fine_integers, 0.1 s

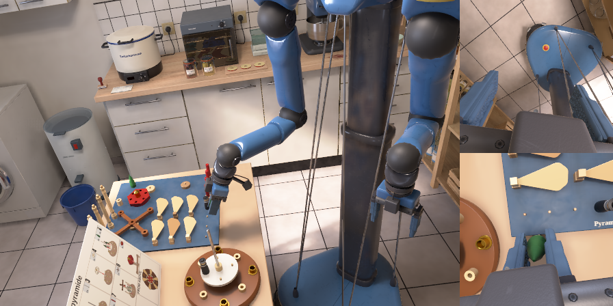R 405 -296 121, 27 -27 -93, -70 -72 0, 24. L 220 235 191, 0 0 -100, 0 -100 0, 94. Base. Camera 1005 470 1008, -56 -60 -57, -65 75 -14
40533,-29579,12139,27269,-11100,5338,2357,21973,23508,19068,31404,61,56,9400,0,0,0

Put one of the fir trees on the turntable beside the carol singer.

41276,-24469,12516,26303,-12939,5149,0,22008,23515,19058,31398,61,52,9400,9,6,0
